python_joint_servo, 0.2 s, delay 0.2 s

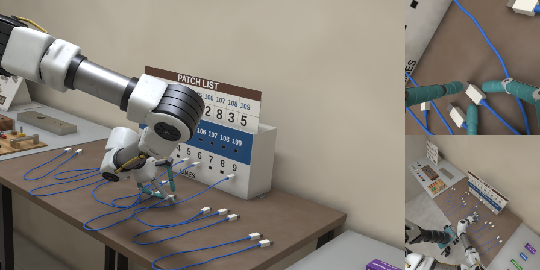R joints 68 57 -122 121 -7 -58 -74, 547 -191 18, 70 7 -71, -70 -7 -71, 30, tips 0 -21 200, 19 11 199, -18 10 199. Torso joints 455. Base. Camera -512 -1253 646, 72 64 -28, 68 -73 7
arm.servo_j([1.189, 0.995, -2.130, 2.115, -0.118, -1.008, -1.294])
arm.gripper.move(0.030)
arm.move_thumb(0.000, -0.021, 0.200)
arm.move_index(0.019, 0.011, 0.199)
arm.move_middle(-0.018, 0.010, 0.199)
torso.move(0.455)
base.move(0.000, 0.000, 0.000)

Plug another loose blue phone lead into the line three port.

arm.servo_j([1.187, 0.985, -2.130, 2.112, -0.111, -1.024, -1.292])
arm.gripper.move(0.013)
arm.move_thumb(0.000, -0.015, 0.199)
arm.move_index(0.013, 0.007, 0.198)
arm.move_middle(-0.013, 0.007, 0.198)
